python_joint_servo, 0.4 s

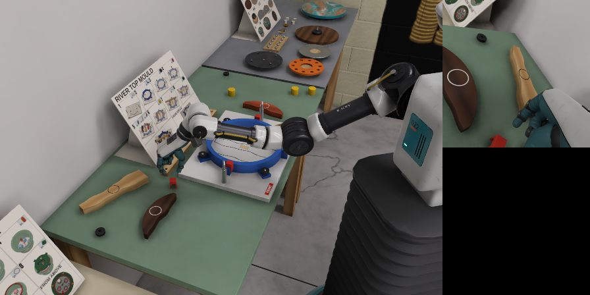R joints 49 15 57 14 -69 -5, 667 -364 77, -1 1 -100, 100 -5 -1, 20, tips 15 23 124, 15 72 125, 6 44 74, -10 40 66, -22 39 60. Torso joints 371. Base. Camera 703 672 970, -16 -77 -61, -98 20 -1
arm.servo_j([0.850, 0.253, 0.999, 0.243, -1.200, -0.091])
arm.gripper.move(0.020)
arm.move_thumb(0.015, 0.023, 0.124)
arm.move_index(0.015, 0.072, 0.125)
arm.move_middle(0.006, 0.044, 0.074)
arm.move_ring(-0.010, 0.040, 0.066)
arm.move_little(-0.022, 0.039, 0.060)
torso.move(0.371)
base.move(0.000, 0.000, 0.000)

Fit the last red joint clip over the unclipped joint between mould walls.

arm.servo_j([0.837, 0.247, 0.979, 0.234, -1.161, -0.098])
arm.move_thumb(0.015, 0.022, 0.124)
arm.move_middle(0.006, 0.044, 0.075)
arm.move_ring(-0.010, 0.040, 0.065)
arm.move_little(-0.021, 0.039, 0.059)
